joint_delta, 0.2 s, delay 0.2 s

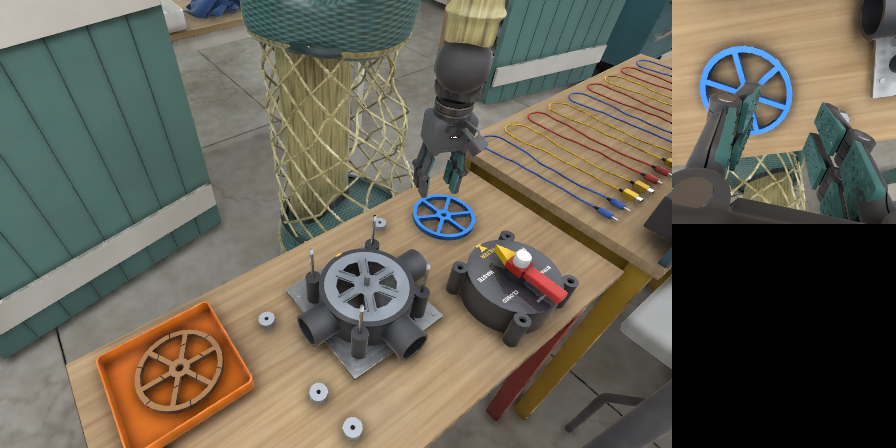R joints 135 8 -16 132 55 -6 -32, 506 -368 134, 0 -1 -100, -64 -77 1, 50. Torso joints 712. Camera 750 -975 645, -45 55 -71, 77 63 0

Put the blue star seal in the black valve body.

R421552609472522612535500
